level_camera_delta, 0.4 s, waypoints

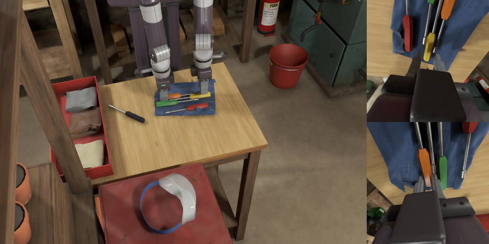R -109 1057 1111, 0 100 2, 19 2 -98, 22. L 48 1019 1118, 0 100 1, -20 -1 98, 34. Base. Camera 1874, -2 74 68, 100 3 0

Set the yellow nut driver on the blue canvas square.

R496490500500499500479 L500500500500499500500 B500500500
